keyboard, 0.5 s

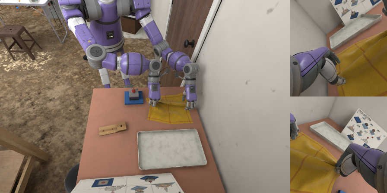R 97 687 476, -1 100 -1, 6 -1 -100, 2, tips 14 36 123, 18 49 125, 4 56 123, -12 48 122. L 295 723 500, 1 100 -2, -15 2 99, 54, tips 15 -12 125, 21 -81 126, 4 -81 125, -13 -81 122. Base. Camera 1564, 5 80 60, 100 -6 0

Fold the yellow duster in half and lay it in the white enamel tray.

R> x2 L> f27 x1
